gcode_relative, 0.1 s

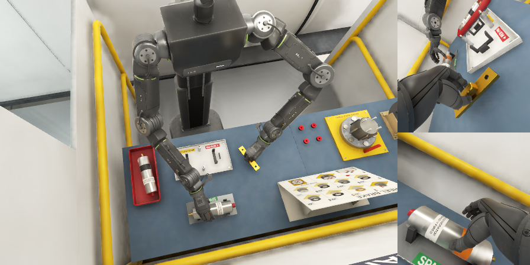R 627 -109 80, 31 29 -90, 95 -6 31, 66, tips 12 0 105, 18 78 105, 3 79 106, -10 79 102, -22 77 91. L 432 156 60, 23 -1 -97, -34 93 -9, 11, tips 12 -27 104, 20 -51 105, 5 -51 105, -8 -36 46, -19 -36 42. Base. Camera 665 -182 1197, -35 10 -93, 26 97 1

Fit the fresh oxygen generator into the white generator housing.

T1 G91 G1 X0.3 Y-0.2 Z-9.1 A0.0 B0.0 C0.0 S65.8
T2 G91 G1 X0.0 Y0.0 Z0.0 A0.0 B0.0 C0.0 S0.0
